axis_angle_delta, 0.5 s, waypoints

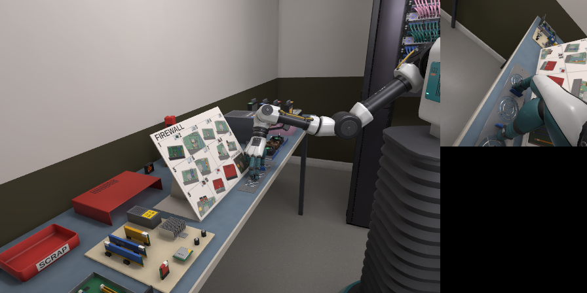R 592 -103 17, 0 0 -100, 30 95 0, 87, tips 15 -3 126, 24 99 126, 7 98 125, -10 42 56, -22 42 51. Base. Camera 563 857 479, 18 -92 -34, -98 -16 -6

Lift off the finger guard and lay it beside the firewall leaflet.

position: -0.1 -0.5 2.3; rotation: 0.09 -0.08 -0.99 0.4; gripper: 8.6; thumb: 0.0 0.1 0.1; index: 0.0 0.0 0.0; middle: 0.0 0.1 0.0; ring: 0.0 0.0 0.0; little: 0.1 -0.1 0.1
base: 0.0 0.0 0.0
